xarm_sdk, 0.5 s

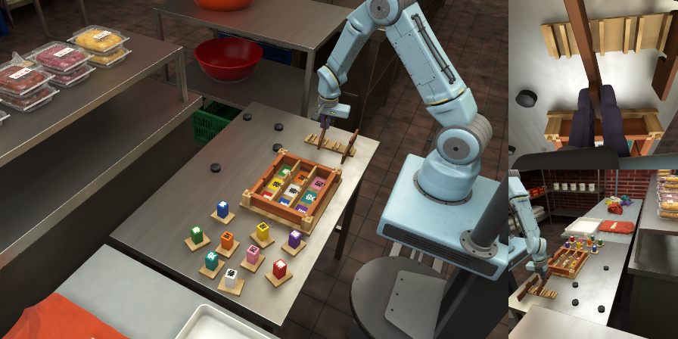R 484 -132 107, 0 0 -100, -98 -18 0, 7. Camera 142 1046 938, 35 -67 -66, -88 -48 3
arm.set_servo_cartesian([483.9, -132.3, 107.2, 179.8, -0.2, -79.8])
arm.set_gripper_position(82)

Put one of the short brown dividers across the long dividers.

arm.set_servo_cartesian([477.7, -31.1, 124.8, 179.8, 0.2, -46.6])
arm.set_gripper_position(2)
